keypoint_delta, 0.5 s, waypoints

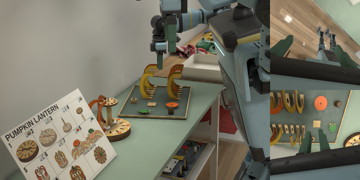R 91 609 1869, -2 100 -6, 10 -5 -99, 19. L 82 281 1074, 0 100 0, 0 0 100, 110. Base. Camera 812, -2 36 93, 100 5 0

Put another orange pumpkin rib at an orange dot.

R582516623522498513500503514 L500500500499500500499500500 B500500500
